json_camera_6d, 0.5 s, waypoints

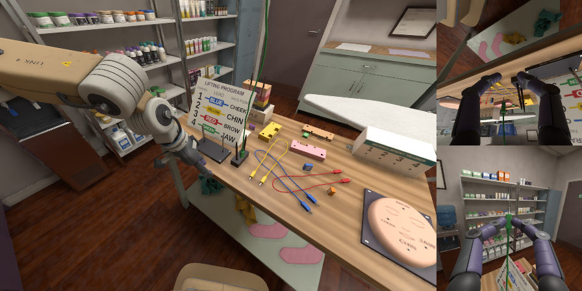R 71 -383 120, -40 -76 52, 91 -28 30, 6, tips 0 -13 146, 0 10 146. L -39 67 467, 38 51 77, -46 -62 64, 27, tips 0 22 146, 0 -21 146. Base. Camera 460, 0 -73 -69
{"right": {"position": [0.071, -0.383, 0.120], "rotation": [0.084, -0.590, -0.803, 0.913, -0.276, 0.299], "gripper": 0.006, "thumb": [0.000, -0.013, 0.146], "index": [0.000, 0.010, 0.146]}, "left": {"position": [-0.039, 0.067, 0.467], "rotation": [-0.802, 0.598, -0.002, -0.461, -0.616, 0.639], "gripper": 0.027, "thumb": [0.000, 0.022, 0.146], "index": [0.000, -0.021, 0.146]}, "base": [0.000, 0.000, 0.000]}

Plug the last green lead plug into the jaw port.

{"right": {"position": [0.061, -0.378, 0.115], "rotation": [0.087, -0.585, -0.806, 0.906, -0.289, 0.308], "gripper": 0.000, "thumb": [0.000, 0.001, 0.141], "index": [0.000, -0.010, 0.136]}, "left": {"position": [0.000, 0.084, 0.495], "rotation": [-0.834, 0.551, -0.020, -0.427, -0.623, 0.655], "gripper": 0.027, "thumb": [0.000, 0.022, 0.146], "index": [0.000, -0.022, 0.147]}, "base": [0.000, 0.000, 0.000]}
